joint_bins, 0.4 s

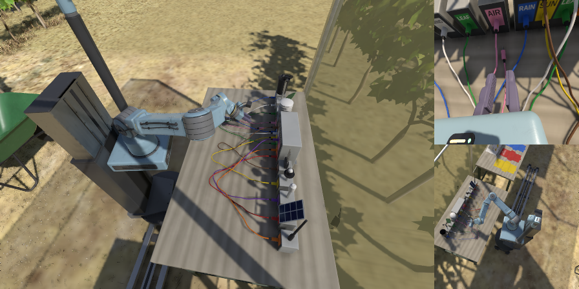R joints 32 69 71 122 68 -83 132, 621 111 84, 77 -2 -64, -2 -100 0, 19. Torso joints 519. Camera 492 -643 812, -4 63 -77, 100 0 -6

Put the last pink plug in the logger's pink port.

126 130 126 119 126 133 122 0 128
